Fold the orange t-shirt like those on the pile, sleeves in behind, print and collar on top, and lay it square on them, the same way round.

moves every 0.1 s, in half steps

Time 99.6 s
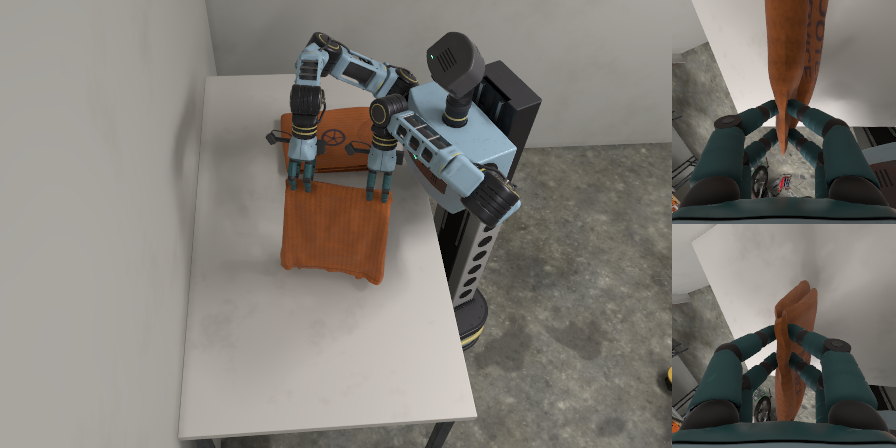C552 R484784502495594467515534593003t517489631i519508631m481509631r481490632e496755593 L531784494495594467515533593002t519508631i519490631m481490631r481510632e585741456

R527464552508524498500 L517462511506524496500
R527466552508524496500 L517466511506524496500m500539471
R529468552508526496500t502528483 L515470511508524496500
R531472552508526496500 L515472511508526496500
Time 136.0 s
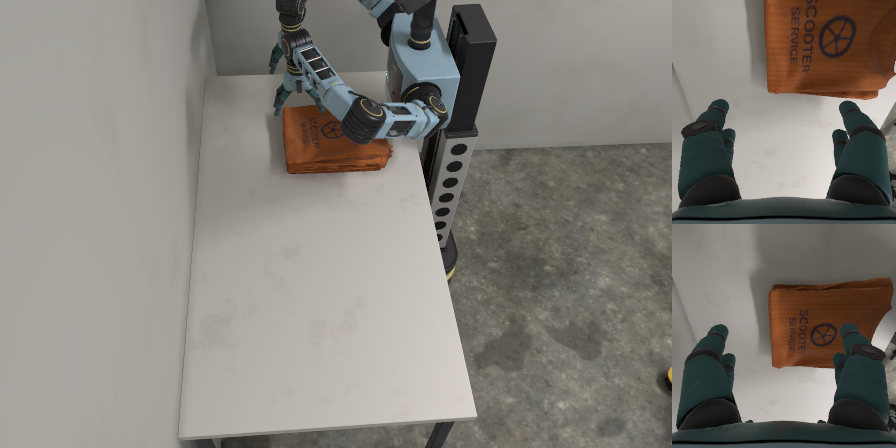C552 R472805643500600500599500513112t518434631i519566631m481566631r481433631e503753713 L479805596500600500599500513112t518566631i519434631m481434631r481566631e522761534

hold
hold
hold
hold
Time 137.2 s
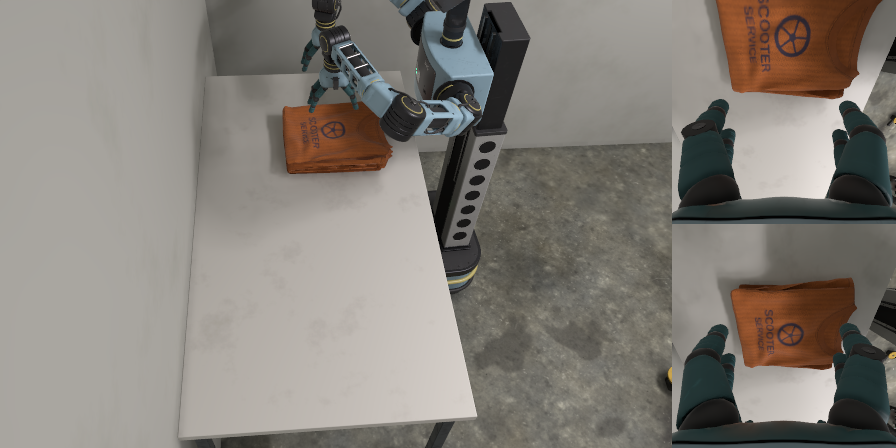C552 R501804646500600500599500513112t518434631i519566631m481566631r481433631e528753716 L507804599500600500599500513112t518566631i519434631m481434631r481566631e547760537

B433500501
B431500501
B431500501
B433500500
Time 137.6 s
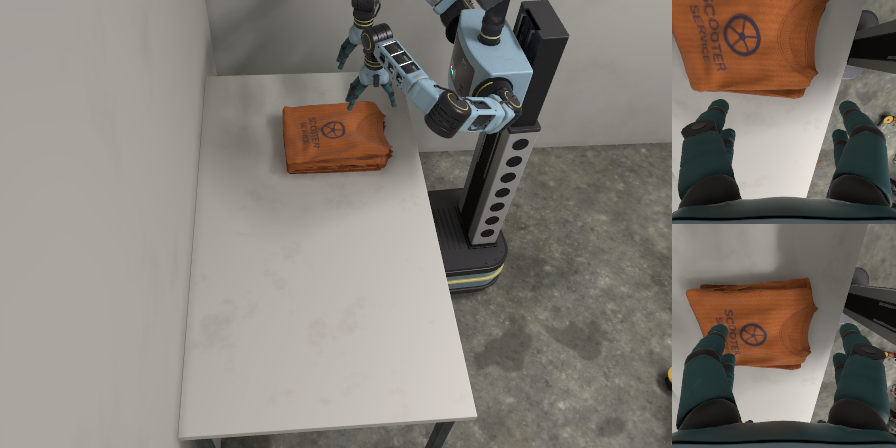C552 R529804650500600500599500513112t518434631i519566631m481566631r481433631e556753720 L536804603500600500599500514112t518566631i519434631m481434631r481566631e576760541

B438500500
B444500500
B452500501
L498500500 B462500501
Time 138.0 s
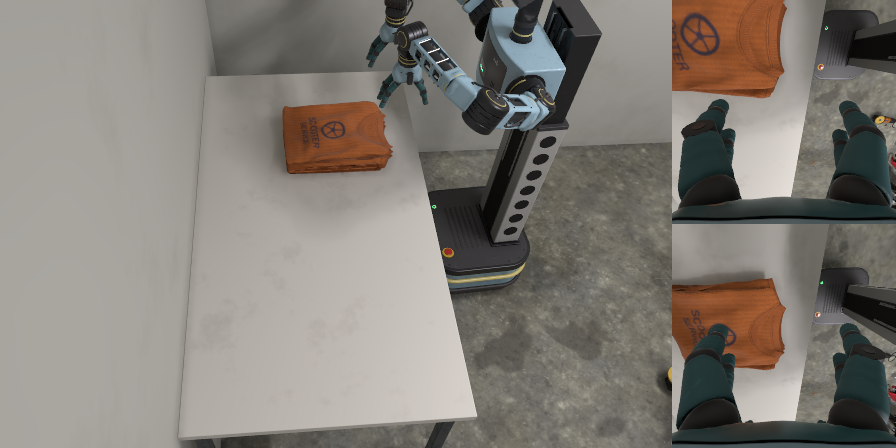C552 R552804653500600500599500513112t518434631i519566631m481566631r481433631e579753723 L558804606500600500599500514112t518566631i519434631m481434631r481566631e600760544

B472500500
B483500500
hold
hold
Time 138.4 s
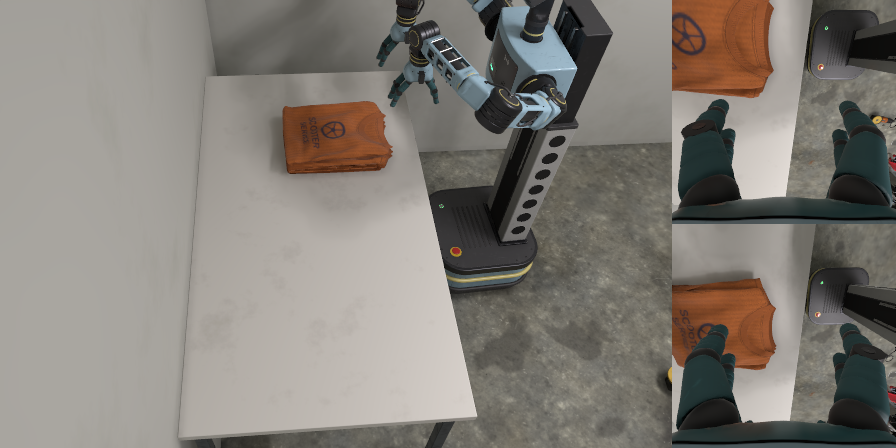C552 R558804654500600500599500513112t518434631i519566631m481566631r481433631e587753724 L564804607500600500599500514112t518566631i519434631m481434631r481566631e608760545

hold
hold
hold
hold
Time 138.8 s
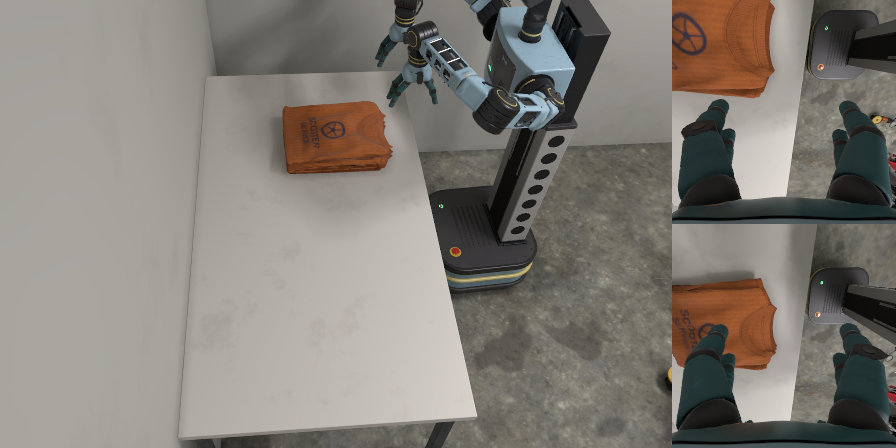C552 R557804654500600500599500513112t518434631i519566631m481566631r481433631e587753724 L564804607500600500599500514112t518566631i519434631m481434631r481566631e608760545

hold
hold
hold
hold
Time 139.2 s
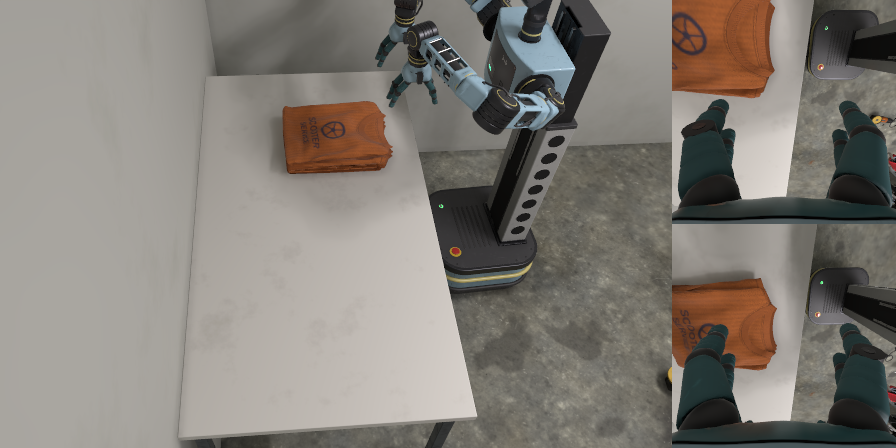C552 R557804654500600500599500513112t518434631i519566631m481566631r481433631e587753724 L563804606500600500599500514112t518566631i519434631m481434631r481566631e608760545

hold
hold
hold
hold
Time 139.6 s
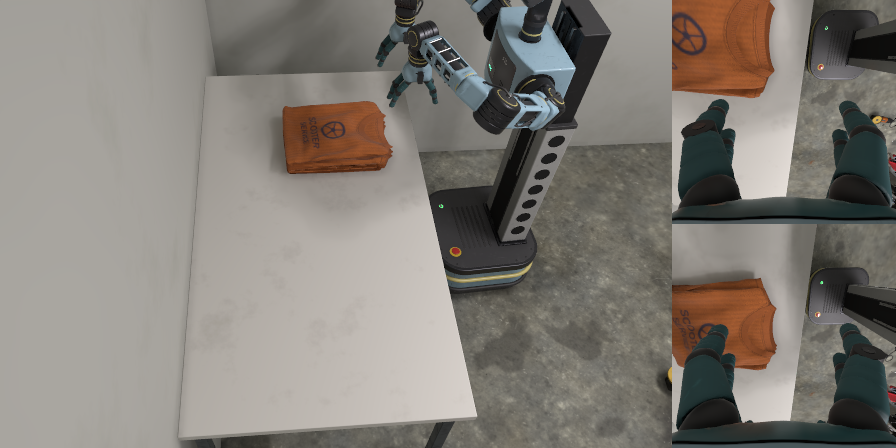C552 R557804654500600500599500513112t518434631i519566631m481566631r481433631e587753724 L564804607500600500599500514112t518566631i519434631m481434631r481566631e608760545

hold
hold
hold
hold
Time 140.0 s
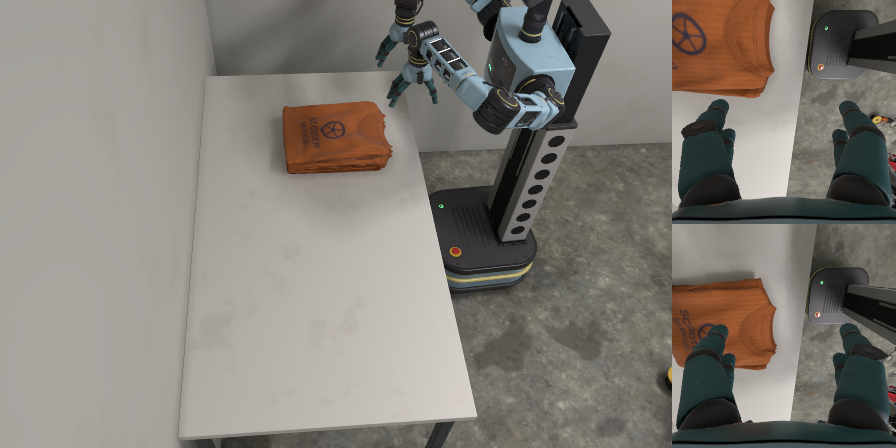C552 R557804654500600500599500513112t518434631i519566631m481566631r481433631e587753724 L564804607500600500599500514112t518566631i519434631m481434631r481566631e608760545

done
